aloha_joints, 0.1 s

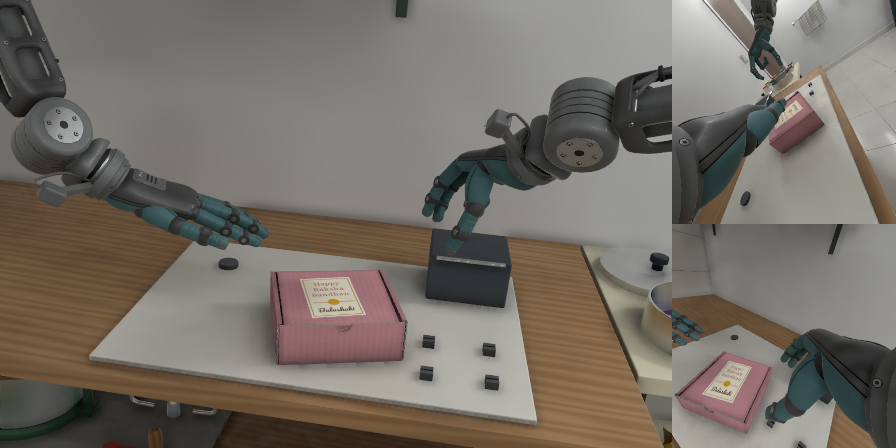R joints -35 49 -56 126 -47 -28 83, 96 -43 185, -6 41 -91, 92 38 11, 70, tips 15 4 125, 24 90 125, 7 89 126, -10 40 66. L joints -6 75 -98 106 64 37 -53, 9 268 112, 17 -16 -97, -41 89 -22, 29, tips 56 -104 74, 27 -142 99, 4 -153 102, -18 -145 97. Torso joints 678. Base. Camera -695 -104 497, 90 23 -38, 27 -96 5
[-0.101, 1.305, -1.703, 1.850, 1.109, 0.646, -0.931, 0.30, 0.056, -0.104, 0.074, 0.027, -0.142, 0.099, 0.004, -0.153, 0.102, -0.018, -0.145, 0.097, -0.605, 0.855, -0.984, 2.196, -0.812, -0.497, 1.449, 0.73, 0.015, 0.004, 0.125, 0.024, 0.090, 0.125, 0.007, 0.089, 0.126, -0.010, 0.040, 0.066, 0.678, 0.000, 0.000, 0.000]

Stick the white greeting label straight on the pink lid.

[-0.116, 1.335, -1.718, 1.849, 1.072, 0.685, -0.906, 0.30, 0.056, -0.104, 0.074, 0.027, -0.145, 0.095, 0.004, -0.153, 0.102, -0.018, -0.145, 0.097, -0.605, 0.856, -0.984, 2.197, -0.811, -0.499, 1.448, 0.73, 0.015, 0.004, 0.124, 0.024, 0.090, 0.125, 0.007, 0.089, 0.126, -0.010, 0.040, 0.066, 0.678, 0.000, 0.000, 0.000]
